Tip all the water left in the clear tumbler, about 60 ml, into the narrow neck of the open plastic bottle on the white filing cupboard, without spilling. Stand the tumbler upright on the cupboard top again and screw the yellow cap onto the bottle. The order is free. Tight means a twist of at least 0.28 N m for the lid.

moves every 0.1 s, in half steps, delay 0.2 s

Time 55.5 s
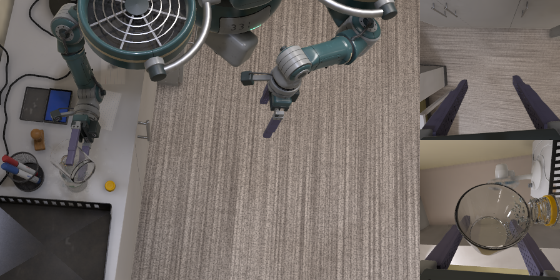C570 R439894368491485402517597483074e436854451 L555855392489599489496511599080e603816428

hold
R502502496504500504500
R505504493509500510500
R508508490516500518500
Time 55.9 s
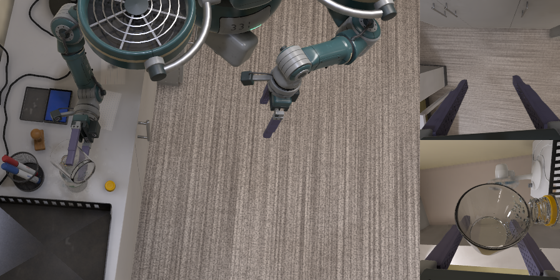C570 R439894368491485402517597483074e436854451 L555855392489599489496511599080e603816428

R509512489523500522500
R513514488527500527500e481468485
R513514488528500528500
R516514491527498530500
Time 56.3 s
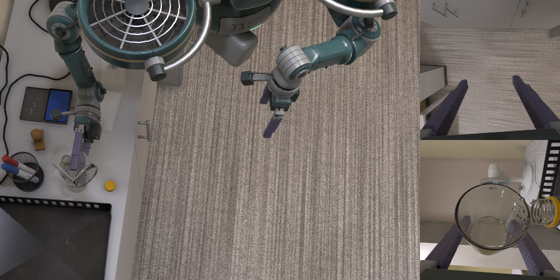C570 R441897366492497400504600496074e434851450 L555855392489599489496511599080e603816428

R518514500527498530500
R525514518525496531500
R529514538525496531500
R527520548524494532500
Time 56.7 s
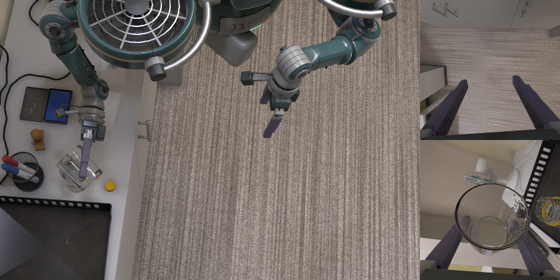C570 R444900365491514401483597516074e431845447 L555855392489599489496511599080e603816429

R523526549524494532500
R517536549524492532500
R514540549525492531500
R507548550525494531500
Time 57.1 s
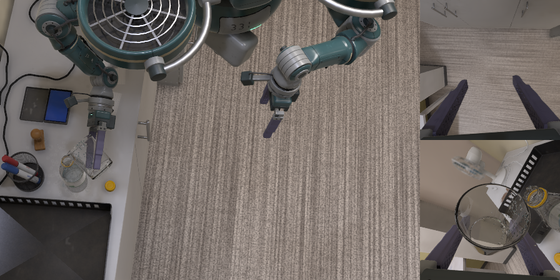C570 R449903373490527404464589529074e429840447 L555855392489599489496511599080e603816429

R502554550524494532500
R499558547524494532500
R496562547525492534500
R493564544525492531500
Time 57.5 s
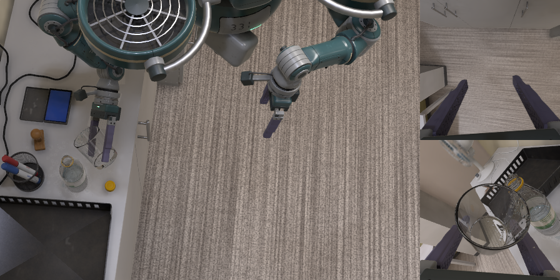C570 R451914385486542411442570542074e430842450 L555855392489599489496511599080e603816428

R491568543525494531500
R488572540524494532500
R488574538524494532500
R487572533525492531500
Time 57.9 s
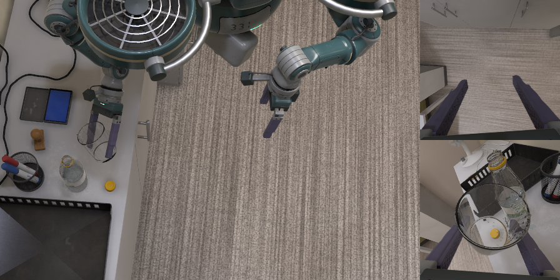C570 R449928393479554418427547549074e432848453 L555855392489599489496511599080e603816428

R487570528525494531500
R488568522525494531500
R492566518522494531500
R492550512519494524500
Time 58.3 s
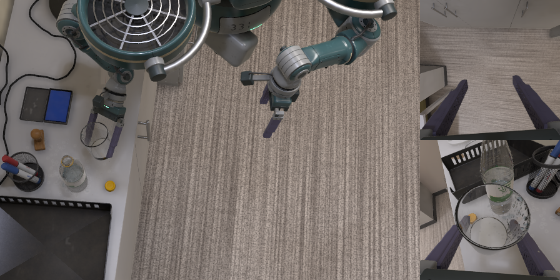C570 R447943400470561427416521551074e438857456 L555855392489599489496511599080e603816428

R495536510513496518500
R496524504508498509500
R501520501
R500518500
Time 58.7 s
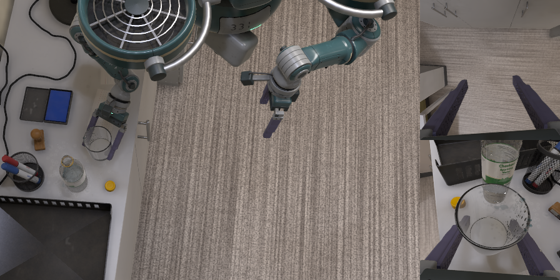C570 R445953402463564433413501549074e446864455 L555855392489599489496511599080e603816428

R500516500500500500510
R500510500
hold
hold
